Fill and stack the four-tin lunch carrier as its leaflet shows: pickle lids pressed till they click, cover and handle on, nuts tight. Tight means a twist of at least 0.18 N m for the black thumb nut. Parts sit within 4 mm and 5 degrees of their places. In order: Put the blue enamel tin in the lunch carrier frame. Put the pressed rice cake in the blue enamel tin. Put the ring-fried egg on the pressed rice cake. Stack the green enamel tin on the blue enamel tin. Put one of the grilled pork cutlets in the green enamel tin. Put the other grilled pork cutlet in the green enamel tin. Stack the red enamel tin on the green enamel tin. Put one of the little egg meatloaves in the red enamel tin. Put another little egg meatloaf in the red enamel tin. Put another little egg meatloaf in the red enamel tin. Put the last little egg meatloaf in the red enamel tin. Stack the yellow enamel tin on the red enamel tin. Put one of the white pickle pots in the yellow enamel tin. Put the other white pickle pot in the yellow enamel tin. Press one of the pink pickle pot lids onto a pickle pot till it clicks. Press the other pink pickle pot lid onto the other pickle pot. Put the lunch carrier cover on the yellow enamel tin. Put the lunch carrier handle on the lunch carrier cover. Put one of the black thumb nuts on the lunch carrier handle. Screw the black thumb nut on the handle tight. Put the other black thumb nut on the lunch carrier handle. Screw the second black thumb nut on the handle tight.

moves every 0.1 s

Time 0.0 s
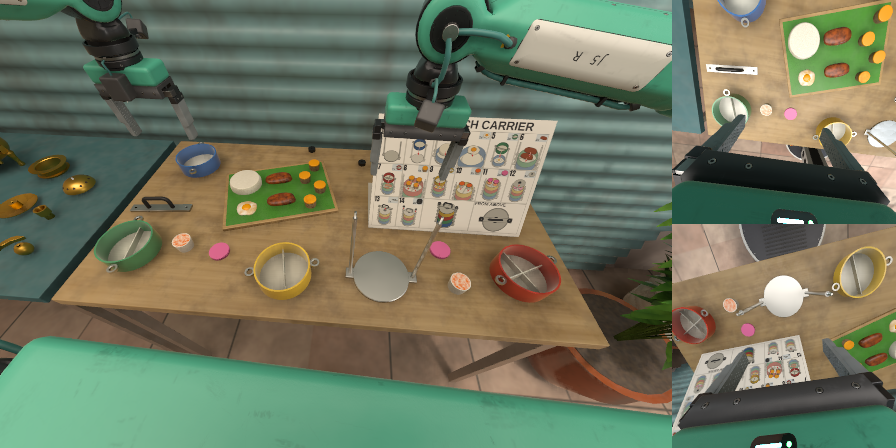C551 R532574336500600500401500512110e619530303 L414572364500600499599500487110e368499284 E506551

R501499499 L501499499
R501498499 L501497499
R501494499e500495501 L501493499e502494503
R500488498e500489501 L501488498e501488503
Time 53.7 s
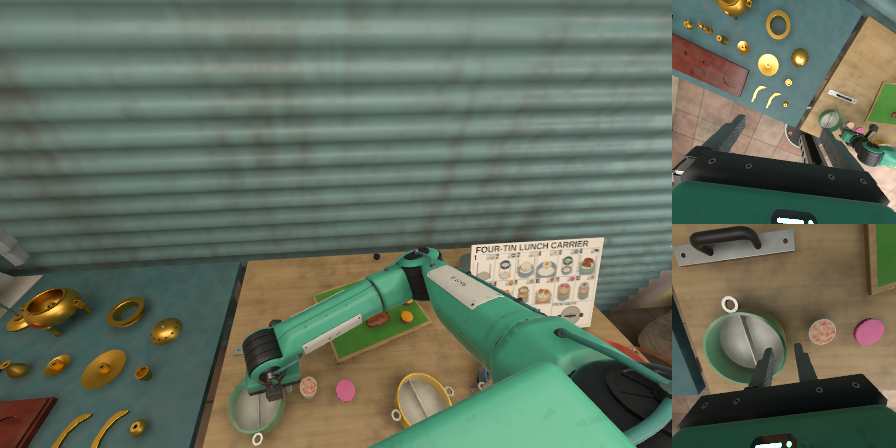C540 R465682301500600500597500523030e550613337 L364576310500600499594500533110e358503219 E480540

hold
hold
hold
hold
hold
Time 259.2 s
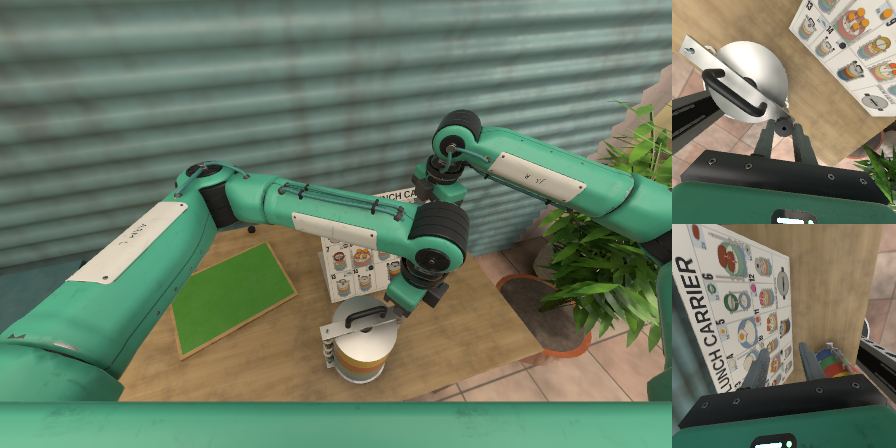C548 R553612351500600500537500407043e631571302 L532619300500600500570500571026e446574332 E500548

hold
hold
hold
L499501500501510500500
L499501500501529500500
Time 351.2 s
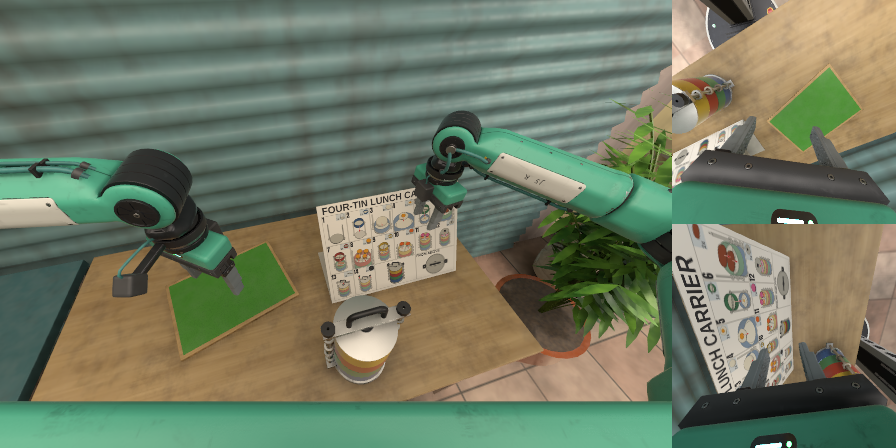C548 R553613351500600500537500407043e632571302 L446603305500600500407500537080e355544290 E500548

done
